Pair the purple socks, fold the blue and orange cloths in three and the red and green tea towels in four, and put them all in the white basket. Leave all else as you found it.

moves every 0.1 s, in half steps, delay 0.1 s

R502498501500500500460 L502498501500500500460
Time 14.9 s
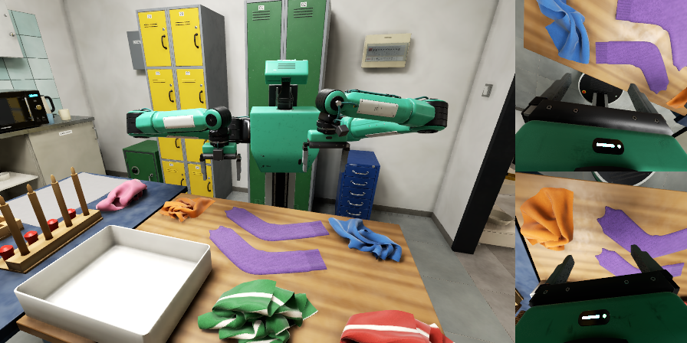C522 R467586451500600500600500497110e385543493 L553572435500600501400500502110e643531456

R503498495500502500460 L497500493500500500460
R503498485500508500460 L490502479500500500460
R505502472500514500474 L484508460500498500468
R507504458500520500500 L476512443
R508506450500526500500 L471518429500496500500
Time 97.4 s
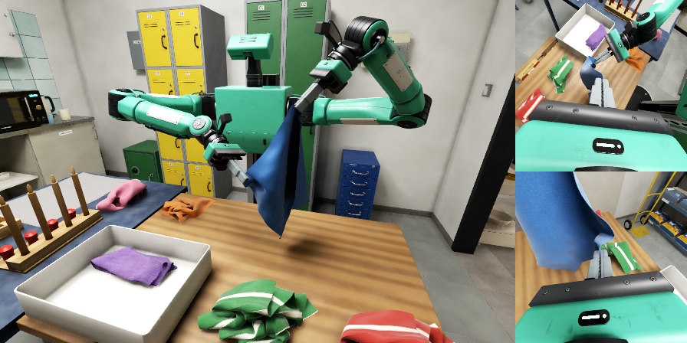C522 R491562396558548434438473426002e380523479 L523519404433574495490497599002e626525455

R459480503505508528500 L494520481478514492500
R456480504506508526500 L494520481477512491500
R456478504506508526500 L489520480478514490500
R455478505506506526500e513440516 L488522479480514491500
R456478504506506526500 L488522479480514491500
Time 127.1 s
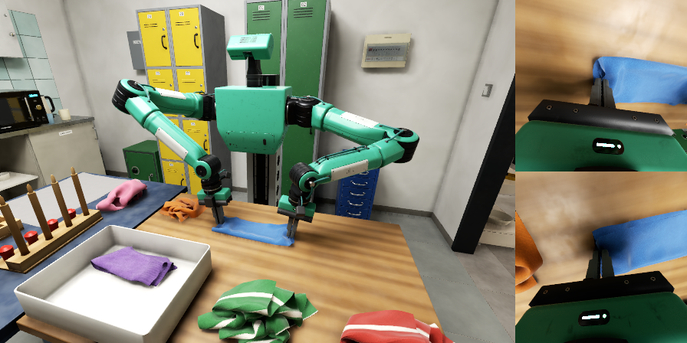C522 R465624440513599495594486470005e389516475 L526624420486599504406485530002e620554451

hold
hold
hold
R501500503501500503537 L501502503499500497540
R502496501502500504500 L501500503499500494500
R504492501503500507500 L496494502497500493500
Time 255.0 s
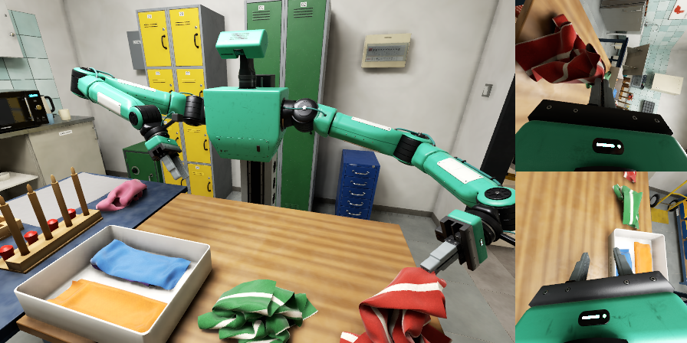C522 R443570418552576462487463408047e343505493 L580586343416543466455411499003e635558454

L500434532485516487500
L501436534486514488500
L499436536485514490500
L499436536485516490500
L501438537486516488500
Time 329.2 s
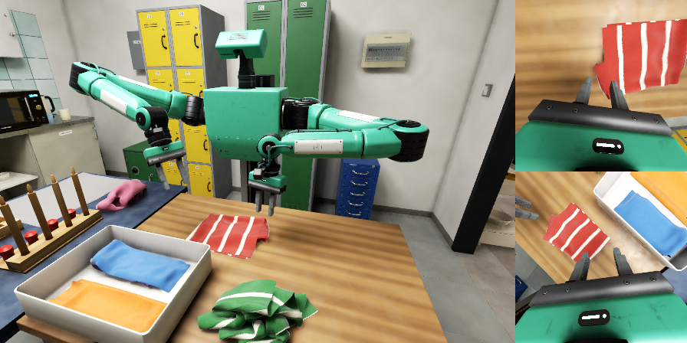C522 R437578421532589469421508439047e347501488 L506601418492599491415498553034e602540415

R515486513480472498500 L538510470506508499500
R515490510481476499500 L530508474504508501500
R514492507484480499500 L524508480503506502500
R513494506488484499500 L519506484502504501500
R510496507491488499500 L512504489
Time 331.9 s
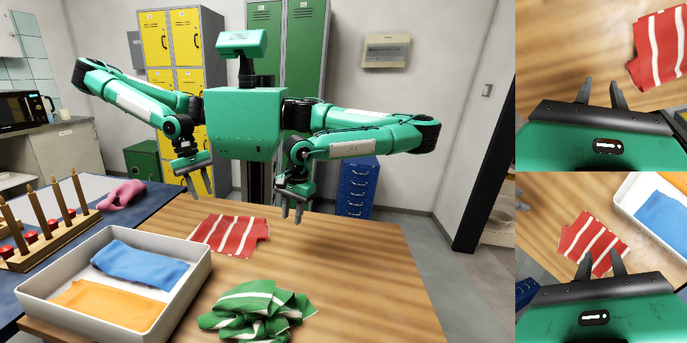C522 R459585415528594479414515451035e365499467 L525599406496600499428498569034e618539428

R551534482525528503500 L528484488501510496500
R552536480523528501500 L531486487499510494500
R554538481522528503500e572518448 L531486487499510494500
R554540481515530506500e583512450 L530486484499512497500
R555544480510532510500 L532486481501514498500
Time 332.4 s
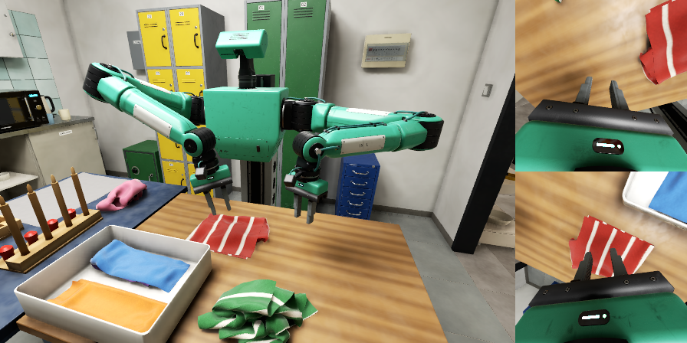C522 R473595409522597494404520479035e383503452 L533596402500600500435500576034e622537431

R557548476506534512500 L534486479500514500500
R559554478506534512500 L535486478500514500500
R561558479508534510500 L536486476500514500500
R561560479508532510500 L536486476498514499500
R554554481508528510500 L532488478498512499500
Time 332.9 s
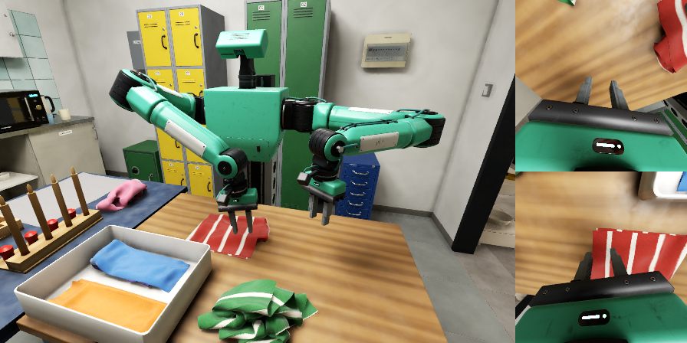C522 R490610402510599496401511511035e408508441 L543593395499600500445500584034e626536437

R546542486504524508500 L524490483500510500500
R533532491503518507500 L518492488500508500500
R522522496502512504500e533534491 L512494494e501492503
R511510498e511526495 L505496496498502499500
Re502516497
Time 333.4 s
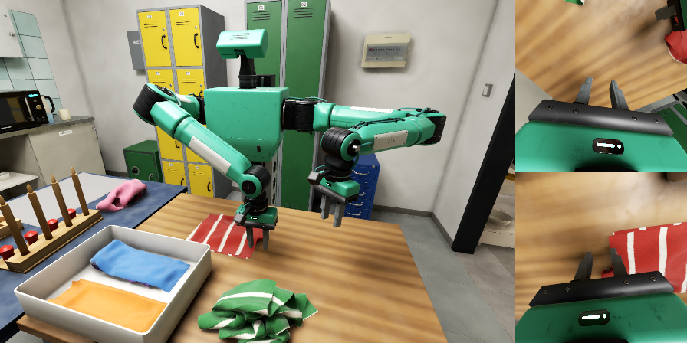C522 R500620399503600500404503528035e425519436 L549591391500600500452500588034e629535440

hold
hold
R499502502
R499506502
R497512501
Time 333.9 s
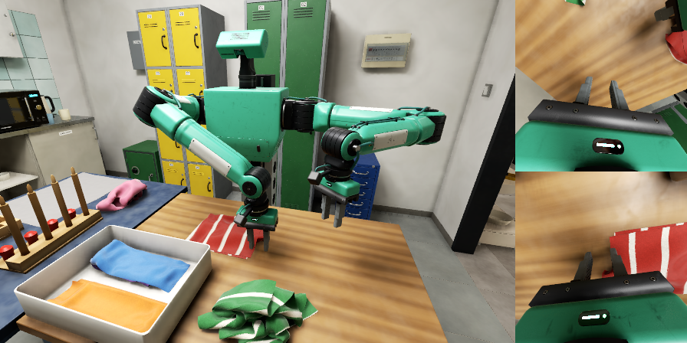C522 R500620399504600499404504528035e425520436 L549591391500600499452500588034e629535440

R496516499
R497516498
R498514499e498528496
R499510502e493534495
R497508501e492528497
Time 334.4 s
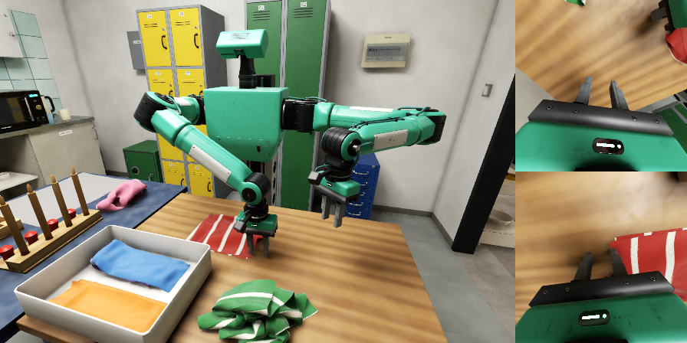C522 R499624398504600499404504528035e425523435 L549591391500600499452500588034e629535440

R497504501e498514499
Re501512498
L499498502
hold
hold
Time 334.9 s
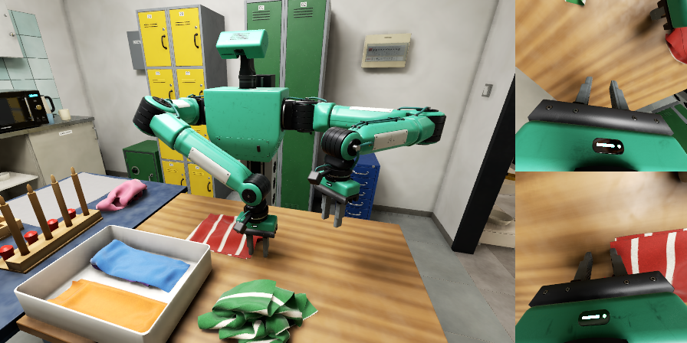C522 R499625398503600499404503528034e424526435 L549591391500600499452500588034e629535440

R502504501
R504504501
R508504498
R513504499
R516504499
R518504498
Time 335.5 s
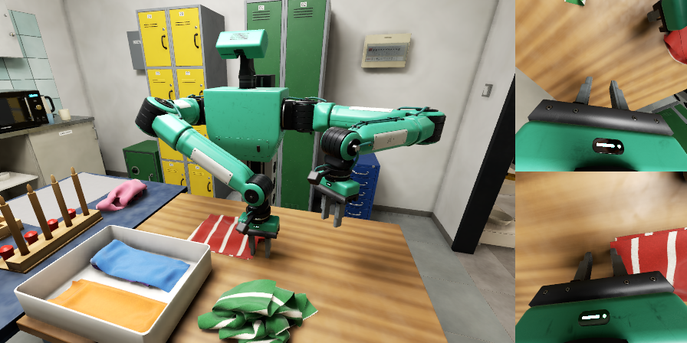C522 R501625397503600499404503528035e425527435 L549591391500600499452500588034e629535440

R518504498
R517504500
R516504499
R513504499
R510504500
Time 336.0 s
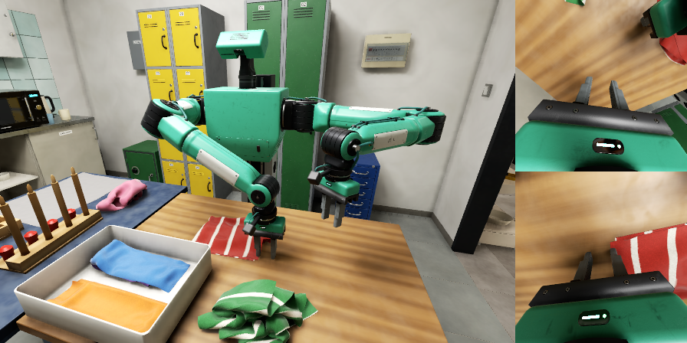C522 R505625396503600499404503528035e430528435 L549591391500600499452500588034e629535440

R509504501
hold
hold
hold
R501496503500506500497
R501488503500514500500
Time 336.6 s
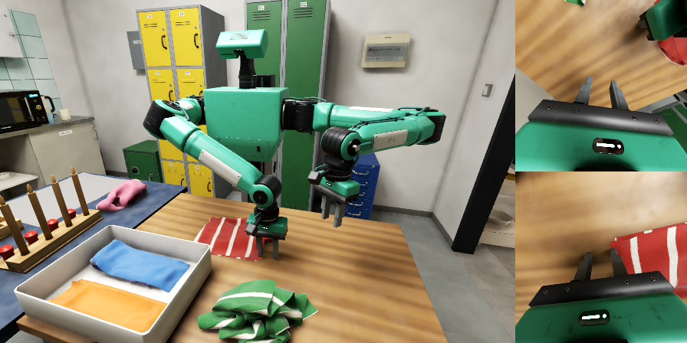C522 R506625396503600499404503528035e431529435 L549591391500600499452500588034e629535440

R501484503500520500500
R498482503500526500500
R495488504502532501500e498506499
R495492504502534501500e491516499
R496496502500536500500e494516498
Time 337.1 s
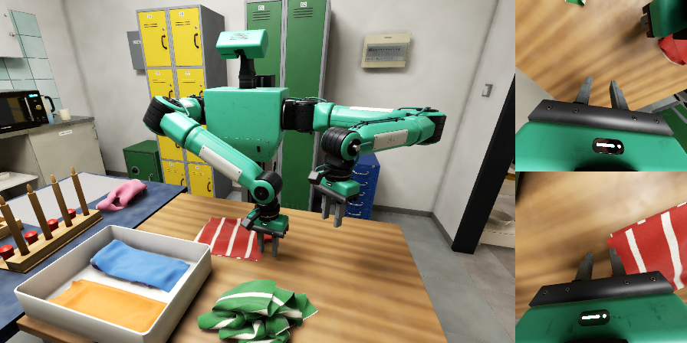C522 R506622396501600499412502547032e431526435 L549591391500600499452500588034e629535440

R496496502500536500500
R495496504502536501500
R495496504502536501500
R495498504500536500500
R495498504500536500500
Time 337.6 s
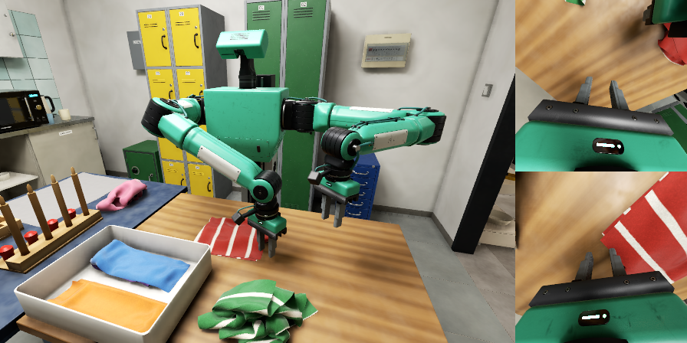C522 R505621396501600500432501573032e429527435 L549591391500600499452500588034e629535440

R495498504502536501500
R496498502502536501500
R496498502500536500500
R495498504500536500500
R495498504500536500500
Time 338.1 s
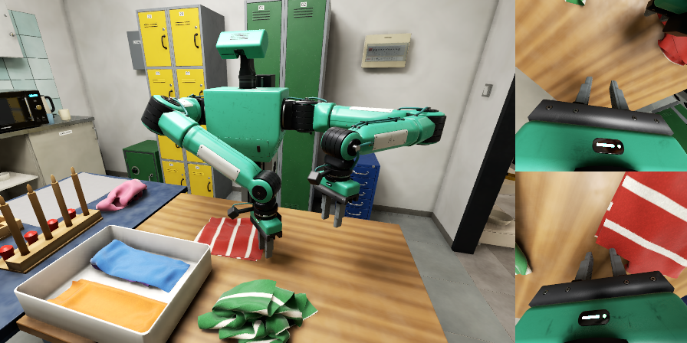C522 R504621396501600500463500593032e430525435 L549591391500600500452500588034e629535440

R496498502500536500500
R496500502500536500500
R495500504500536500500
R495500504500534500500
R495500504500536500500
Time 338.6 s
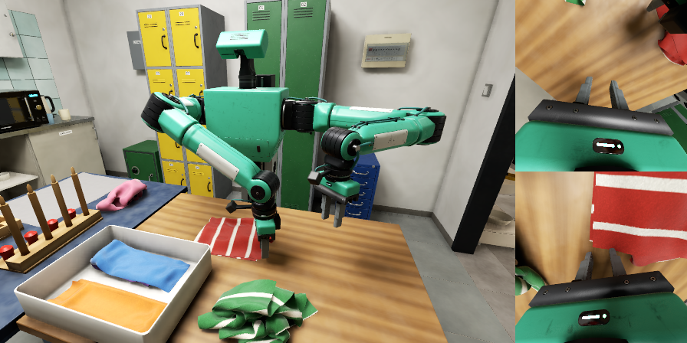C522 R503621396500600500493500600032e430523435 L549591391500600500452500588034e629535440

R495502504502536501500
R496502502502536501500
R496500502500530500500
R498500503498524499500e509492501
R497500505500518500500e524476504
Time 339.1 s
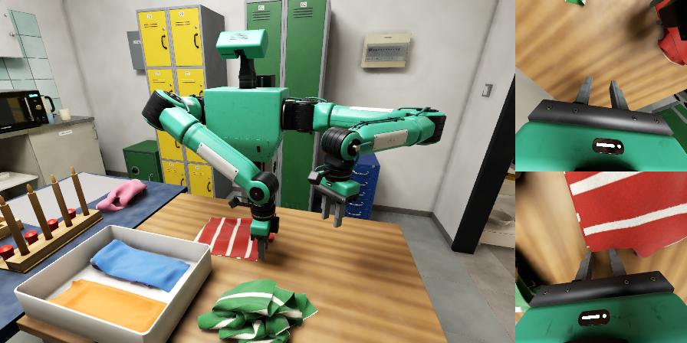C522 R502622397500600500525500597032e431522436 L549591391500600500452500588034e629535440

R498500503500514500500e538462509
R499498502500508500500
hold
hold
hold
